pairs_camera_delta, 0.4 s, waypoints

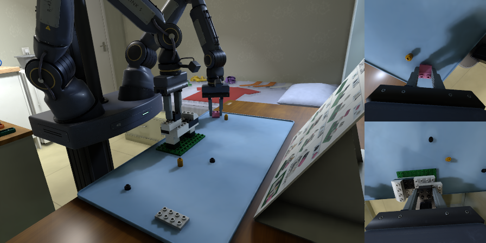R -26 -26 728, 6 94 34, -54 32 -78, 39. L 144 -37 1006, 6 94 34, -99 2 11, 31. Base. Camera 346, -7 -94 -34

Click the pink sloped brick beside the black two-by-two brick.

R: position x=-1 y=-13 z=-42 rotation rx=-0.7 ry=-9.0 rz=-3.2 grip=+39 | L: position x=-13 y=-26 z=-28 rotation rx=+0.1 ry=+1.5 rz=+0.6 grip=-30
